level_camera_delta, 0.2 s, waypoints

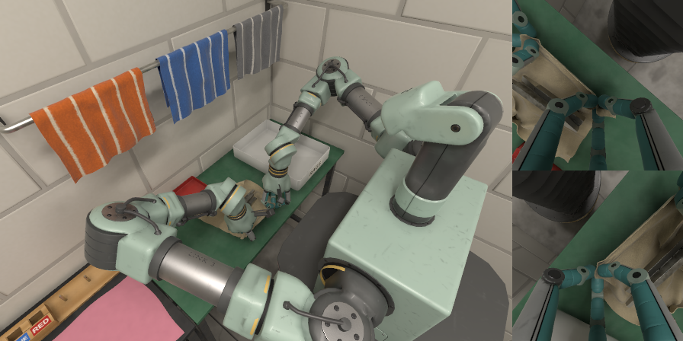R 39 772 584, -8 99 -9, -90 -3 43, 2, tips 0 -11 143, 9 3 143, -7 4 143. L -49 763 475, 15 97 19, 50 9 -86, 1, tips 0 9 143, 7 -3 142, -8 -3 142. Base. Camera 1625, -2 72 70, 100 3 0

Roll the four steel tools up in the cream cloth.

R494490506497493504524t500523484i469484473m529484474 L493491504499497501524t500478484i471516474m529516474 B500500500
